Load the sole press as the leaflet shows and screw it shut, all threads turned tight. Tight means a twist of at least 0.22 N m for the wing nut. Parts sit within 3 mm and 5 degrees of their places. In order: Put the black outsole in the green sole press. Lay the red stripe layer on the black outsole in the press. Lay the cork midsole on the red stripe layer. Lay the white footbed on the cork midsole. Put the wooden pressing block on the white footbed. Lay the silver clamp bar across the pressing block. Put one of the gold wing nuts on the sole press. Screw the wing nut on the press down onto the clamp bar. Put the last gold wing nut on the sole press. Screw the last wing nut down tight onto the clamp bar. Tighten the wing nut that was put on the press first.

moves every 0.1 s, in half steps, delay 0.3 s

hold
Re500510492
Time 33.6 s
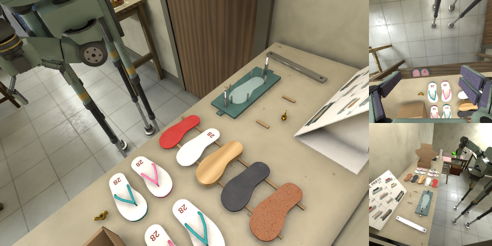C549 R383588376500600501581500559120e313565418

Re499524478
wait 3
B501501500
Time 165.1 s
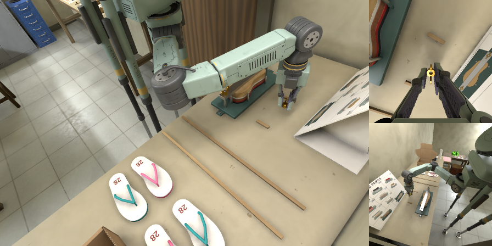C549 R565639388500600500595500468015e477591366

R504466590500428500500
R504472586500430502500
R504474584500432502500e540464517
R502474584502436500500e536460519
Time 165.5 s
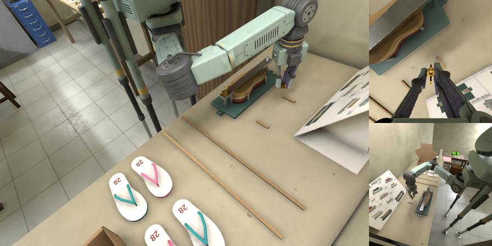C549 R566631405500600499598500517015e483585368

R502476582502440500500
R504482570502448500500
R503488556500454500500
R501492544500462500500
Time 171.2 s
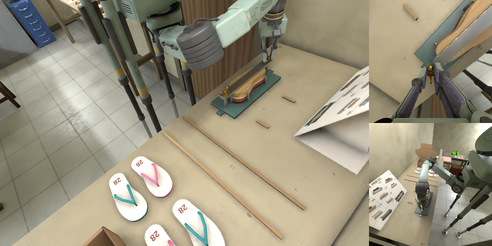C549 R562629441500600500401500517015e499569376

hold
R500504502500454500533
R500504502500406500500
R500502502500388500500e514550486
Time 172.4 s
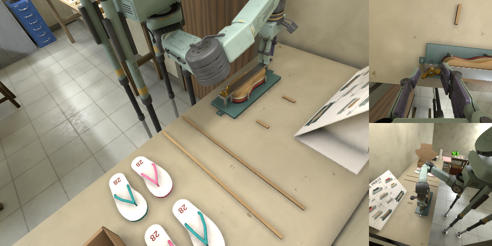C549 R562629442500600500440500420049e503582374

R500500500500388500500
R500498500500386500500e498494500
R500500500500386500500e498496500
R498500500498384500500e498494500
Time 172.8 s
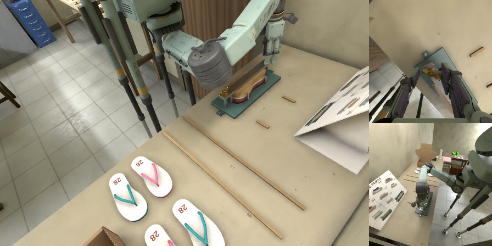C549 R562629442500600500521500402049e504583374

R498500500500388500500e498498500
R500500500500386500500
R500500498500386500500e498498500
R500500500500386500500
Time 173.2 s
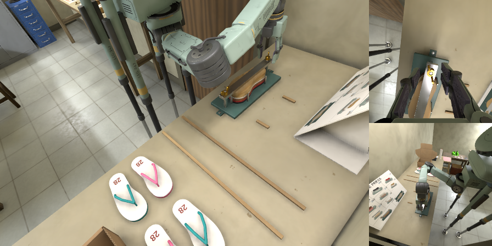C549 R562629442500600500587500451049e504582374

R500500500498388500500e500496500
R502500500500386500500e498494500
R500500498500388500500e498498500
R500500500500386500500e498496500
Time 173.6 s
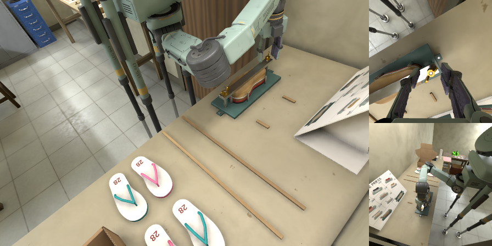C549 R562629442500600500594500534049e504583374

R500500500500388498500
R500500500498388500500e500502498
R502500500498384500500e502500500
R502498500500386500500
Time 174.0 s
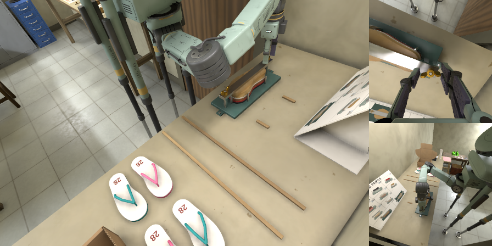C549 R562629442500600500536500593049e503582374

R502500500500394500460
R500502500500434500500
hold
hold
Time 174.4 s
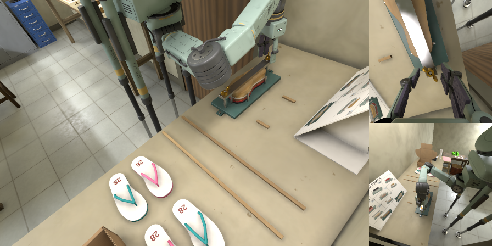C549 R562629442500600500453500588049e504585374

R500500498498500500500
hold
hold
hold
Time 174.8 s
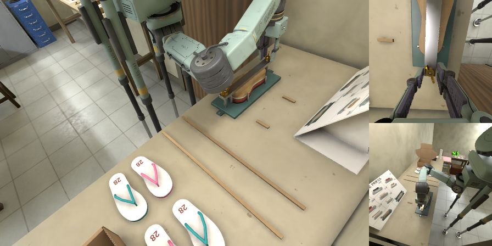C549 R562629442500600500430500571026e505588374

hold
hold
R500500500502548500500
R500500500502594500500e486466500
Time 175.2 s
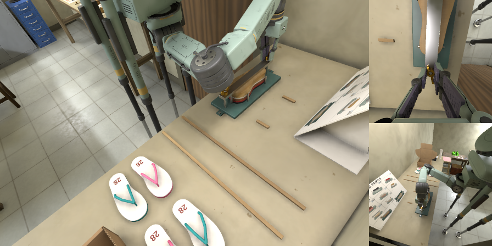C549 R562629441500600499430500571016e505588374

R500500500500612500500
R500500500500614500500
R500500500500612500500
R498500500500612500500
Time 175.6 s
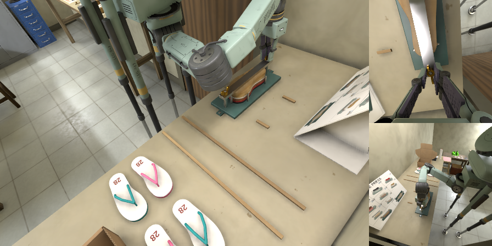C549 R562629441500600500457500590016e504584374

R498500502502614500500
R498500502502612500500
R498500502500614500500e496484504
R498500502500614500500e500496502
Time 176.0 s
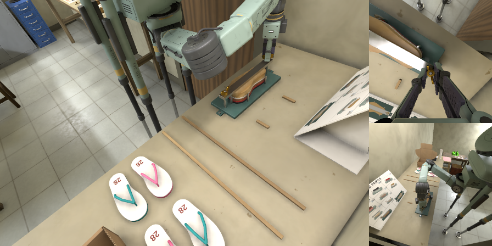C549 R562629442500600500541500591016e501575375

R500500502502614500500e502504500
R500500502502612500500e500500500
R500500502502614500500e500504498
R500500502502616500500e500500500
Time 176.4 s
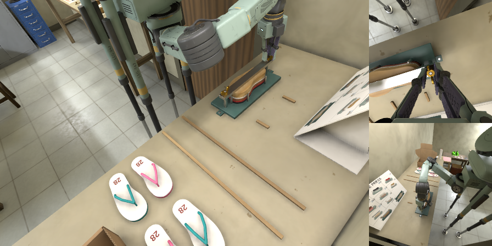C549 R562629442500600499596500529016e500570376

R500500502500616500500e500502498
R500500502500614500500e500500500
R500500502502612500500e500504498
R500500502502614500500e500500500
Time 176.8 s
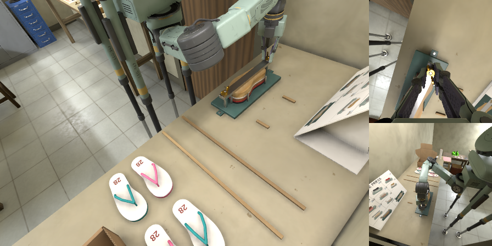C549 R562629442500600500585500448016e500570376

R500500502502614500500e502504500
R500500502500612500500e500500500
R500500502502614500500e502504500
R500500502502612500500e500500500
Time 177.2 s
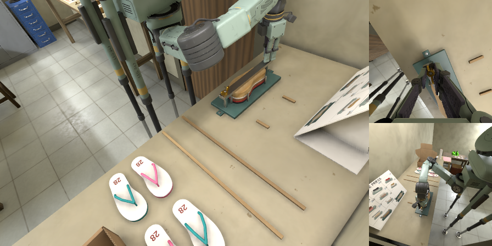C549 R562629442500600500516500401016e500570376

R500500502502614500500e502502500
R500500502502612500500e500500500
R500500502502612500500e500504500
R500500502502614500500e496488504
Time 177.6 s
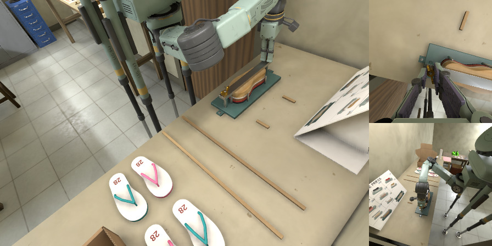C549 R562629442500600500436500423016e500570376

R500500502502616500500
R500500502500604500500e488460512
R500500500500566500500
R500500502500524500500
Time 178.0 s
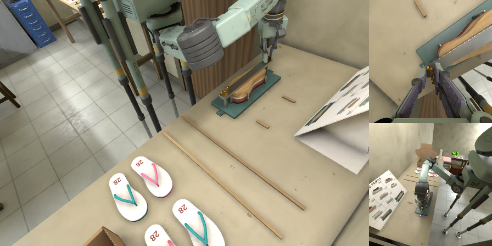C549 R562629441500600500400500498016e499569377

hold
hold
R500500502500450500533
R500500502500402500500
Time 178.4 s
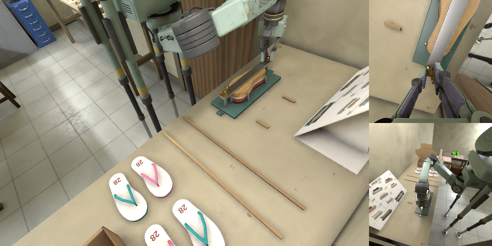C549 R562629441500600499411500546016e497563379

R500500502500386500500
R500500500500388500500e516552486
R500500500500384500500
R500500500500384500500
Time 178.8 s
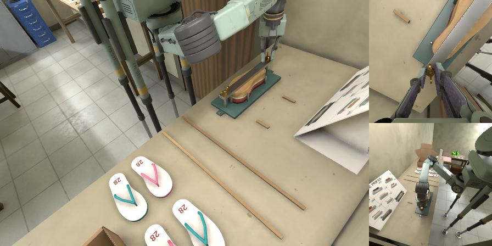C549 R562629442500600500401500512023e499567377

R500500500498386500500
R500500500498386500500e516544496
R500500500500384500500e510530498
R500500500500384500500e502506500
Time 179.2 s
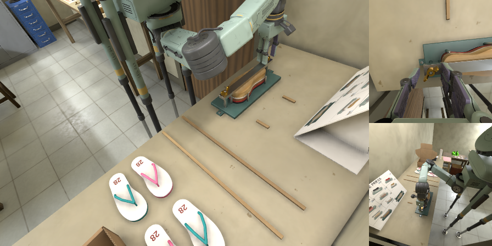C549 R562629442500600500426500433049e502577375

R500500502498386498500e502502500
R498500502498388500500e498492500
R498500500500386500500
R500500498500384500500e496494500
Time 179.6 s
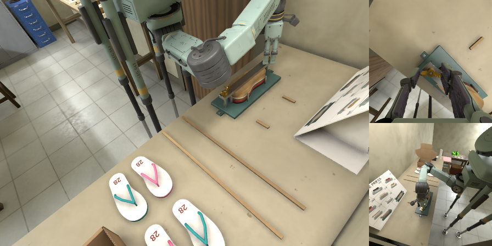C549 R562629442500600500503500400049e504583374

R500500500500386500500
R500500500498386500500e502508498
R500502500500386500500e498496500
R500500498500386500500
